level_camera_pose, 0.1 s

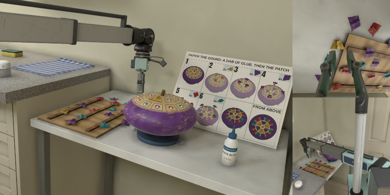R 2 330 1199, 1 98 -20, -14 -19 -97, 24. Base. Camera 1215, 2 29 96, 100 -8 0
R501583550501598480486481403024 B500500500

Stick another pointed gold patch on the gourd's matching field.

R501586553502598478480479404024
